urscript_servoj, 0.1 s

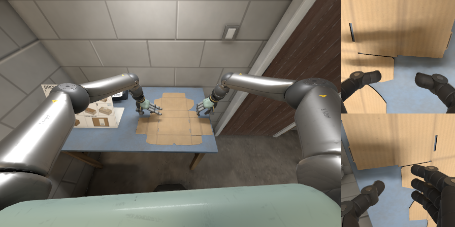R joints 86 39 -112 71 -54 13 40, 634 -264 58, 8 24 -97, 6 97 24, 40, tips 0 -30 145, 23 28 147, 0 28 147, -23 28 147. L joints 82 16 -108 53 -62 10 35, 663 138 39, 4 -14 -99, 9 99 -13, 45, tips 0 32 129, 23 -103 129, 0 -30 130, -23 -103 129. Torso joints 789. Base. Head -3 52. Camera 132 -5 708, 61 -3 -79, -5 -100 0
servoj([1.5024, 0.6817, -1.9463, 1.2451, -0.9441, 0.2263, 0.6914]) # right
rq_move(175) # right
set_thumb([0.000, -0.030, 0.145]) # right
set_index([0.023, 0.028, 0.147]) # right
set_middle([0.000, 0.028, 0.147]) # right
set_ring([-0.023, 0.028, 0.147]) # right
servoj([1.4302, 0.2853, -1.8869, 0.9285, -1.0773, 0.1770, 0.6118]) # left
rq_move(164) # left
set_thumb([0.000, 0.032, 0.129]) # left
set_index([0.023, -0.103, 0.129]) # left
set_middle([0.000, -0.030, 0.130]) # left
set_ring([-0.023, -0.103, 0.129]) # left
set_torso([0.789])
set_base([0.000, 0.000, 0.0000])
set_head([-0.0538, 0.9064])

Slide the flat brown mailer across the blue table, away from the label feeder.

servoj([1.4585, 0.6605, -1.9511, 1.1992, -0.9054, 0.2213, 0.6729]) # right
set_thumb([0.000, -0.029, 0.145]) # right
set_index([0.023, 0.027, 0.146]) # right
set_middle([0.000, 0.027, 0.146]) # right
set_ring([-0.023, 0.027, 0.146]) # right
servoj([1.4068, 0.2614, -1.9416, 0.8903, -1.0127, 0.1983, 0.6271]) # left
set_middle([0.000, -0.031, 0.130]) # left
set_torso([0.787])
set_head([-0.0566, 0.9040])
